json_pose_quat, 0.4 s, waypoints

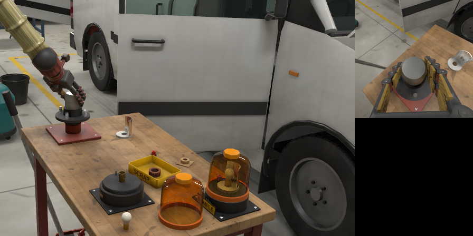R 494 252 149, 37 60 -71, 85 -52 1, 55. Camera 378 -1473 723, 28 89 -35, 96 -27 7
{"arm": {"position": [0.494, 0.252, 0.149], "rotation": [0.184, -0.804, -0.455, -0.336], "gripper": 0.055}}

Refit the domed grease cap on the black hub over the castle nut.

{"arm": {"position": [0.493, 0.253, 0.145], "rotation": [0.182, -0.806, -0.455, -0.332], "gripper": 0.030}}
